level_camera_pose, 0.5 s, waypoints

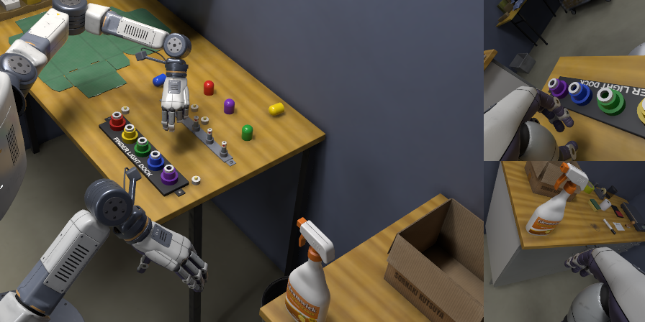R -82 1087 833, 0 100 0, 99 0 -12, 96, tips 15 -12 123, 21 106 124, 4 106 125, -13 107 122, -28 104 102. L -143 1302 1532, -1 100 0, 1 0 100, 19, tips 15 -31 123, 23 -64 125, 6 -65 124, -10 -40 65, -21 -39 59. Base. Camera 1393, 3 69 73, 100 -5 0
R479772458500600500599500488096t500500500i500500500m500500500r500500500l500500500 L464825633499600500501500600019t500500500i500500500m500500500r500500500l500500500 B500500500

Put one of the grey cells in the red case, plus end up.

L461828676500600500488500599023t500503501i500498500m500500501r500500501l500500501
